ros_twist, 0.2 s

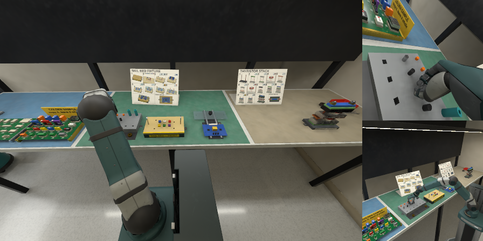R 411 -573 61, 0 0 -100, 50 -86 0, 8, tips 15 32 125, 21 57 125, 4 53 126. Base. Head -92 43. Camera -62 90 648, -2 -73 -68, -100 3 0

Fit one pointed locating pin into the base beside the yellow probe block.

twist: {linear: {x: 0.000, y: -0.001, z: 0.030}, angular: {x: 0.00, y: 0.00, z: 0.00}}
gripper: {position: 0.000}
thumb: {thumb_x: 0.001, thumb_y: 0.014, thumb_z: -0.005}
index: {index_x: 0.000, index_y: -0.005, index_z: -0.005}
middle: {middle_x: 0.000, middle_y: 0.000, middle_z: 0.000}
cmd_vel: {linear: {x: 0.000, y: 0.000}, angular: {z: 0.00}}
head: {pan: 0.00, tilt: 0.00}
